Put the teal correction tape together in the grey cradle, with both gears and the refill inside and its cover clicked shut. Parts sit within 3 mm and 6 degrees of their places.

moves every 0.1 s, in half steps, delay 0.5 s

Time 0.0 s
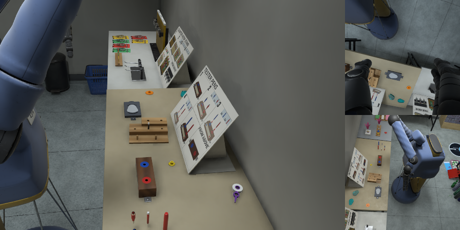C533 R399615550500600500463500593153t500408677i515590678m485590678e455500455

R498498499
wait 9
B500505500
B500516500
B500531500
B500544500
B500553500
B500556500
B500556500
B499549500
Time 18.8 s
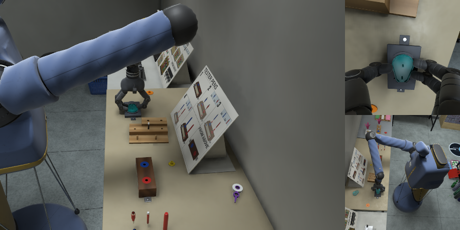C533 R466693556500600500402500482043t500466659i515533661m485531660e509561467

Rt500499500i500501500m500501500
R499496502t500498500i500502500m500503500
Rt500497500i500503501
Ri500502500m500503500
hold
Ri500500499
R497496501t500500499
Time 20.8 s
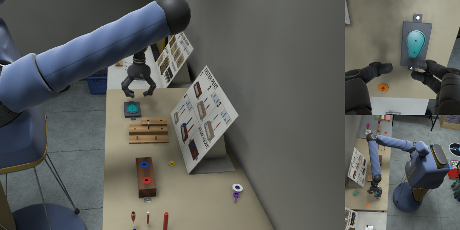C533 R473683575499600500402499482044t500466658i515532660m485532660e503556476

R518514551
R512516533
R506516520
R503510511
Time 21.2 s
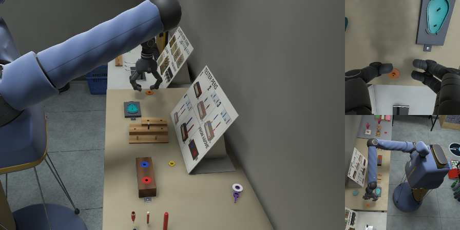C533 R480685594499600499402499482043t500467659i515532660m485532660e497559491

hold
hold
hold
R498504503
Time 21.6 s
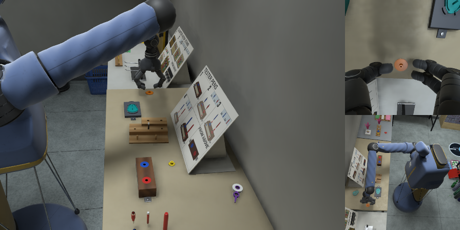C533 R484688604499600499402499482043t500467659i515532660m485532660e493563501

R499510509
R499514509
R499516506
R498518503
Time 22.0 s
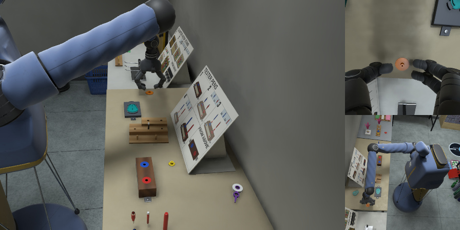C533 R484689605500600500402500482043t500467659i515532660m485532660e493564502

R499520502
R498516499
R498514499
R498510499
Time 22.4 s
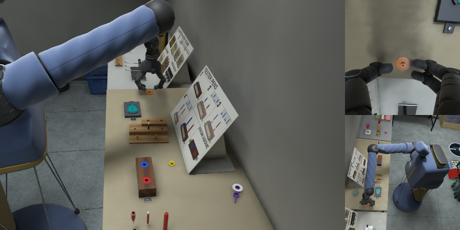C533 R484692607500600500402500482043t500467659i515532660m485532660e492566503

R497508501
R497504501
hold
Rt500505500i500496500m500496500
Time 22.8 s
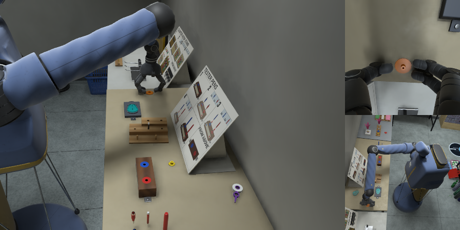C533 R484696607500600500402500482043t500467659i515532660m485532660e493569504

Rm500495500
Rt500505500i500495500
Rt500503500i500496500m500495500
Ri500496500m500496500
Rt500502500i500496500m500496500
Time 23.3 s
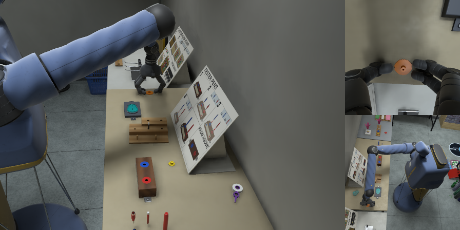C533 R484697607500600500402500482043t500467658i515532660m485532660e493570505

Rt500498500i500500501m500500501
Rt500500499i500499499m500499499
Rt500502499i500498499m500498499
Rt500505499i500496499m500496499
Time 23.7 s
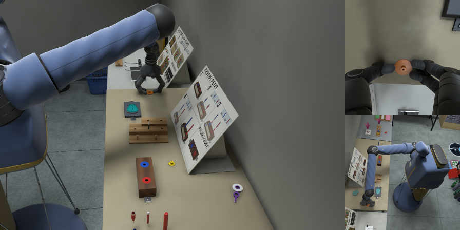C533 R484698607500600500402500482032t500472658i515527660m485527660e493570505

Rt500505499
hold
Rm500495498
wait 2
R498488499
R498474496
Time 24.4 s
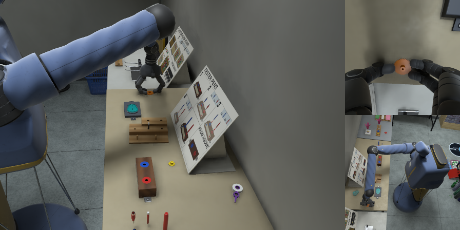C533 R484697607500600500402500482030t500472658i515525660m485524660e493570505

R495458490m500496499
R493448481t500504498i500497499m500497499e499464483
R487448468
R481456455
R476468436
R472476419i500496499
R467486409t500505498m500496499
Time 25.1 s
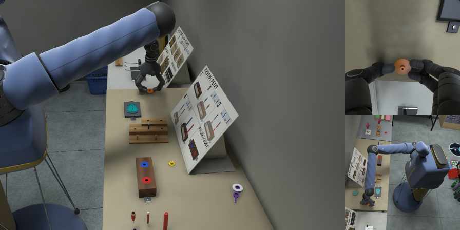C533 R484693606500600500402500482030t500472659i515525660m485524660e493567503

R466494406m500496498e527486432
R464502405i500496498
R463506407
R465512415
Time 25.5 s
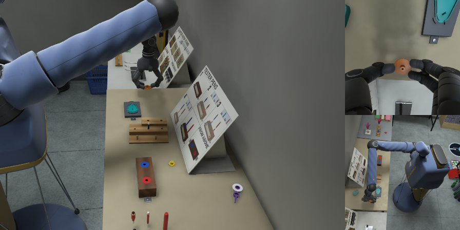C533 R480684597500600501402501482030t500472659i515525660m485524660e496559494

R470514426
R475514440
R480514452e510506473
R485514467t500504498i500497499m500497499
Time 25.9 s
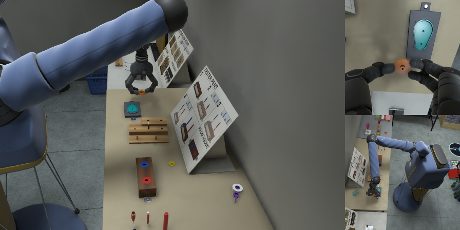C533 R474683577501600501402501482030t500472659i515525660m485524660e502556478

R488514478
R494508491
R497502498
hold
